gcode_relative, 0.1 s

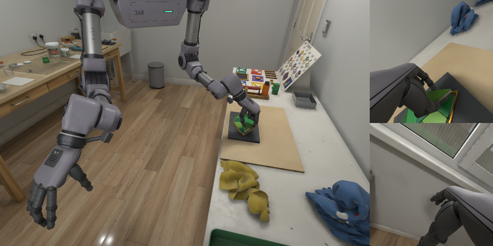R 575 -423 173, 14 -1 -99, 61 -79 10, 96, tips 15 -12 123, 26 105 124, 5 106 125, -16 106 122, -40 102 103. L 371 336 58, 2 2 -100, -72 -69 -3, 13, tips 14 -26 124, 22 -63 126, 5 -45 64, -12 -42 57, -28 -39 52. Base. Camera 988 -334 620, -74 39 -55, 46 89 2

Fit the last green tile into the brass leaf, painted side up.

T2 G91 G1 X-0.2 Y-0.1 Z-2.3 A0.0 B0.0 C1.0 S0.0
